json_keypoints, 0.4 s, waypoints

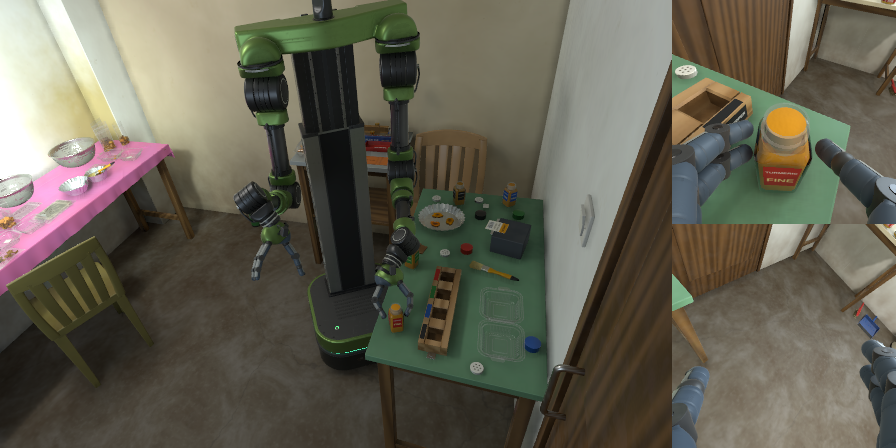R 525 -300 241, 69 -13 -72, 27 -87 41, 126, tips 0 -75 146, 12 74 147, -12 74 147. L 625 17 67, 86 -12 -50, -14 -99 0, 53, tips 0 36 145, 12 -34 147, -12 -34 147. Base. Camera 1460 -223 1091, -79 9 -61, 20 97 -11
{"right": {"points": [442.6, -284.8, 327.1, 505.1, -236.3, 210.9, 544.7, -363.4, 271.1], "thumb": [0.0, -74.8, 145.6], "index": [11.5, 73.7, 146.7], "middle": [-11.5, 73.7, 146.7]}, "left": {"points": [521.6, 31.7, 127.5, 619.6, -18.9, 67.6, 629.5, 53.7, 67.3], "thumb": [0.0, 35.9, 145.5], "index": [11.5, -34.4, 146.8], "middle": [-11.5, -34.4, 146.8]}, "base": [0.0, 0.0, 0.000]}

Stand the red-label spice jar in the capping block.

{"right": {"points": [442.3, -284.7, 327.1, 504.8, -236.2, 211.0, 544.4, -363.4, 271.1], "index": [11.5, 73.6, 146.8], "middle": [-11.5, 73.6, 146.8]}, "left": {"points": [521.8, 32.3, 126.8, 620.2, -14.1, 66.7, 629.0, 49.7, 66.4], "thumb": [0.0, 30.9, 145.5], "index": [11.5, -29.4, 146.8], "middle": [-11.5, -29.4, 146.8]}}
